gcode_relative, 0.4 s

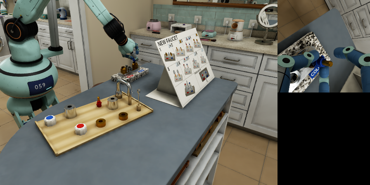R 411 394 946, -6 69 -72, 85 41 32, 26, tips 0 -17 147, 24 14 146, -15 9 147. Camera 1140 -494 1292, -55 70 -45, 79 62 0

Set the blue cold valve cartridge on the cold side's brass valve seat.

G91 G1 X-0.5 Y1.3 Z-1.5 A0.0 B-0.1 C-0.1 S10.8
